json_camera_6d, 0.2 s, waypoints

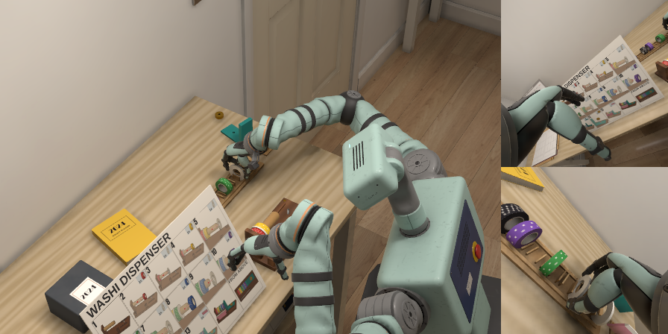R -37 11 2128, 1 71 70, -83 -38 40, 30, tips 13 10 104, 13 68 106, 5 37 62. L 18 197 1538, 2 71 70, 95 22 -24, 81, tips 13 10 103, 18 -89 104, 3 -90 105. Base. Camera 1533, -1 -71 -70
{"right": {"position": [-0.037, 0.011, 2.128], "rotation": [-0.550, 0.589, -0.591, -0.835, -0.377, 0.401], "gripper": 0.030, "thumb": [0.013, 0.010, 0.104], "index": [0.013, 0.068, 0.106], "middle": [0.005, 0.037, 0.062]}, "left": {"position": [0.018, 0.197, 1.538], "rotation": [0.324, -0.666, 0.672, 0.946, 0.216, -0.242], "gripper": 0.081, "thumb": [0.013, 0.010, 0.103], "index": [0.018, -0.089, 0.104], "middle": [0.003, -0.090, 0.105]}, "base": [0.000, 0.000, 0.000]}

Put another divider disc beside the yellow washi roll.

{"right": {"position": [-0.036, -0.006, 2.108], "rotation": [-0.550, 0.589, -0.592, -0.835, -0.377, 0.401], "gripper": 0.015, "thumb": [0.014, 0.026, 0.102], "index": [0.014, 0.053, 0.103], "middle": [0.005, 0.037, 0.057]}, "left": {"position": [0.018, 0.198, 1.538], "rotation": [0.324, -0.666, 0.672, 0.946, 0.216, -0.241], "gripper": 0.081, "thumb": [0.013, 0.010, 0.103], "index": [0.018, -0.089, 0.104], "middle": [0.003, -0.090, 0.105]}, "base": [0.000, 0.001, 0.000]}
